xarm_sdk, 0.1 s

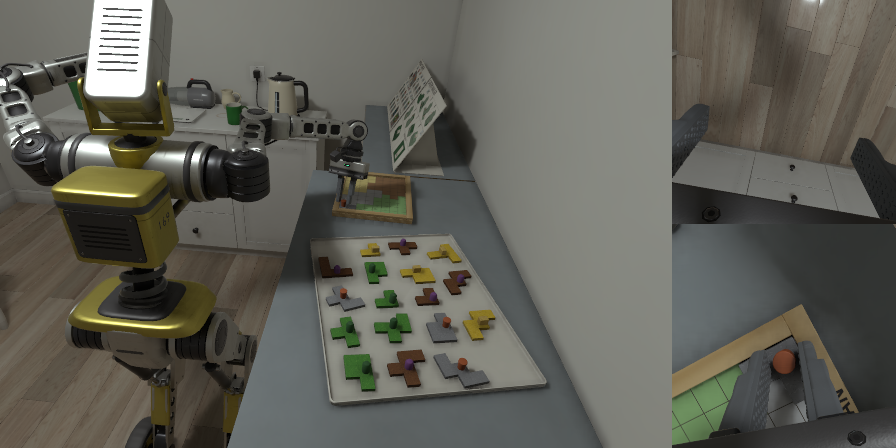R 382 -414 48, -30 9 -95, 31 95 -1, 23. L 469 254 195, 0 0 -100, 0 100 0, 110. Base. Camera -693 -462 644, 84 5 -54, 9 -99 4
right.set_servo_cartesian([381.8, -414.1, 47.9, -179.5, -18.3, 161.9])
right.set_gripper_position(178)
left.set_servo_cartesian([469.3, 253.7, 194.6, -180.0, 0.0, -180.0])
left.set_gripper_position(850)
base.move(0.0, 0.0, 0.0)

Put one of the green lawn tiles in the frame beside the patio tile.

right.set_servo_cartesian([376.9, -416.3, 65.9, -179.5, -17.7, 162.9])
left.set_servo_cartesian([469.2, 253.7, 194.6, -180.0, 0.0, -180.0])
base.move(-0.1, 0.0, 0.0)
